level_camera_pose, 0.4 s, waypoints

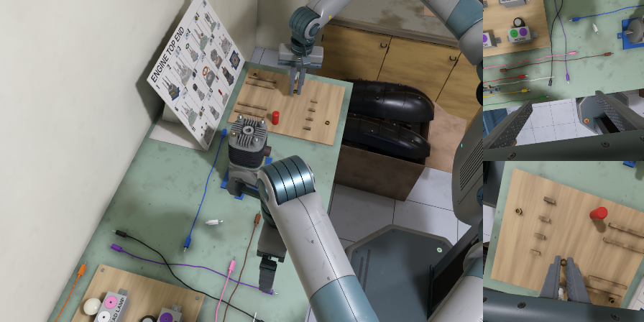R 177 1046 1022, 0 100 0, -99 0 12, 12. L 68 823 359, 0 100 0, 28 0 96, 128. Base. Camera 1924, 0 82 58, 100 0 0
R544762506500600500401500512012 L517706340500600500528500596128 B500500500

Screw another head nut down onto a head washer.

R537743489500600500416500446000
